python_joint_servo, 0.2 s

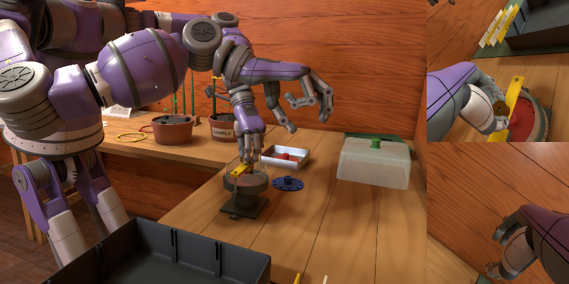R joints 77 29 -55 93 20 -59 46, 666 -73 302, 46 9 -89, 87 17 46, 40, tips 15 20 124, 24 74 125, 6 74 125, -10 40 66. L joints 109 48 -118 108 58 -30 35, 482 111 143, 0 0 -100, -73 68 0, 23, tips 15 -27 124, 24 -65 126, 6 -65 125, -10 -42 58. Torso joints 488. Base. Camera 779 -630 434, -45 84 -30, 88 47 -1
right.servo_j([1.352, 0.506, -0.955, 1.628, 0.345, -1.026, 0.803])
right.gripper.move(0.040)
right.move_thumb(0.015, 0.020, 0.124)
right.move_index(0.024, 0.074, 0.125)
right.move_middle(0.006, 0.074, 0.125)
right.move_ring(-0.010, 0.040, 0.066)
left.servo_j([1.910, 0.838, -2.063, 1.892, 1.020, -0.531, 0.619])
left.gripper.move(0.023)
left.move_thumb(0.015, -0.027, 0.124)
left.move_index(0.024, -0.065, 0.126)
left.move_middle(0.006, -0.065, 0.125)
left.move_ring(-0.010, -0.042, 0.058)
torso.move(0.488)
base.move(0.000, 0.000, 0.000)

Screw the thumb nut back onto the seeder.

right.servo_j([1.353, 0.506, -0.955, 1.630, 0.345, -1.029, 0.804])
right.move_thumb(0.015, 0.019, 0.124)
left.servo_j([1.993, 0.801, -2.175, 1.809, 1.450, -0.396, 0.100])
left.gripper.move(0.009)
left.move_thumb(0.015, -0.046, 0.119)
left.move_index(0.022, -0.052, 0.122)
left.move_middle(0.006, -0.057, 0.122)
left.move_ring(-0.010, -0.042, 0.056)
